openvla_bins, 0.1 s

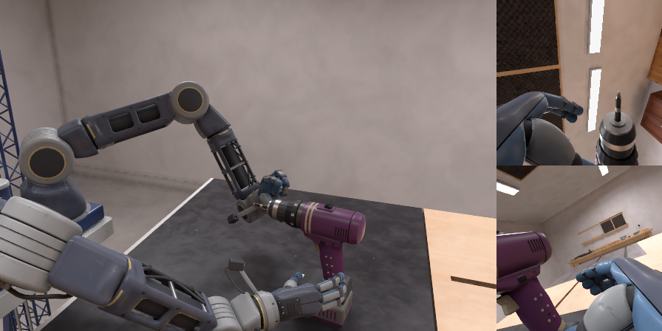R 133 214 778, 53 -17 83, 83 -8 -55, 72, tips 13 -3 104, 18 82 105, 3 82 105, -10 82 102. L 72 76 899, 37 34 -87, 1 93 37, 73, tips 13 4 105, 20 -82 106, 5 -82 105, -9 -34 56. Camera 600, 1 -94 -35

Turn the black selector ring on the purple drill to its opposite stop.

134 127 136 128 128 128 197 128 129 128 128 127 128 128 128 128 128 127 128 131 131 121 128 128 128 207 128 128 128 128 128 128 128 128 128 128 128 128
